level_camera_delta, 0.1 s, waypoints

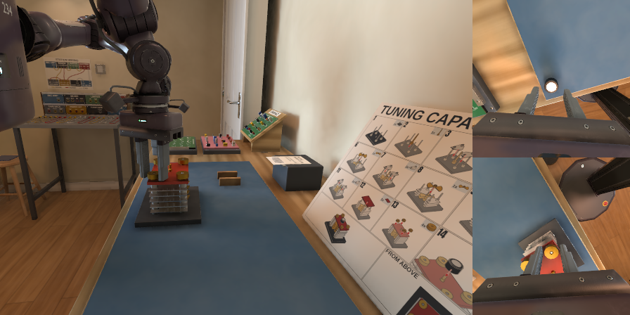R -158 184 488, 0 100 0, -95 0 32, 32. L -245 233 837, 0 100 0, -22 0 -98, 46. Base. Camera 1148, 1 29 96, 100 -4 0

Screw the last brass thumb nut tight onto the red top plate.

R500500500500417500500 L500499500 B500500500
